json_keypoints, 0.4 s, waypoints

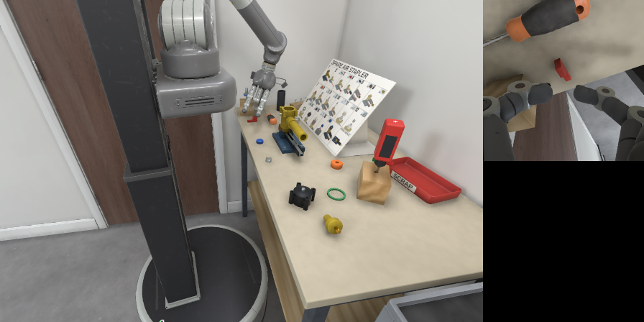R 364 341 889, -27 2 -96, -51 -85 12, 25, tips 0 -25 158, 30 125 157, 0 23 160, -30 123 158. Base. Camera 2 -681 1295, 23 81 -54, 96 -28 -1
{"arm": {"points": [396.1, 338.2, 1004.2, 375.4, 360.3, 885.9, 352.8, 322.2, 891.2], "thumb": [0.0, -25.4, 157.5], "index": [30.3, 124.7, 157.0], "middle": [0.0, 22.5, 159.9], "ring": [-30.3, 123.3, 158.3]}, "base": [0.0, 0.0, 0.000]}

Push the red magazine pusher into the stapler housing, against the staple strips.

{"arm": {"points": [390.1, 338.6, 961.2, 369.7, 360.7, 842.9, 347.0, 322.6, 848.2], "thumb": [0.0, -25.6, 157.1], "index": [30.3, 124.5, 157.2], "ring": [-30.3, 125.1, 157.3]}}
